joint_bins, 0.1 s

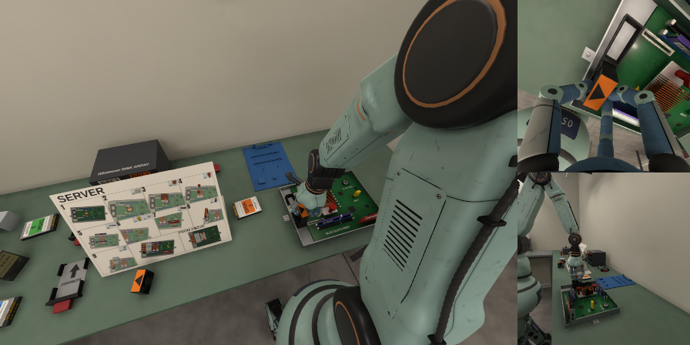R joints 10 13 140 8 21 72, 297 -48 78, 0 3 -100, 0 -100 -3, 15, tips 0 -25 146, 5 10 141, -5 10 142. Torso joints 300. Base. Camera 43 190 695, 59 -17 -79, -27 -96 0

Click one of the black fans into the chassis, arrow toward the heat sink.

128 128 128 130 127 126 23 128 128 128 128 128 128 128 128 128 128 128 128 128
